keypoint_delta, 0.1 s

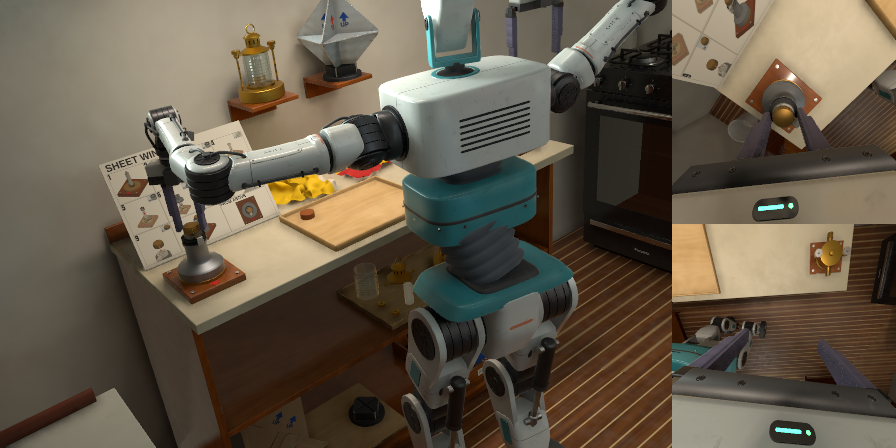R 473 431 1769, 0 100 0, 91 0 41, 128. L -437 644 1418, 0 100 0, 99 0 -11, 49. Base. Camera 1648, -6 44 90, 99 13 0

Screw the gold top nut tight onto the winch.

R500500500 L500500500496500532504500468 B500500500
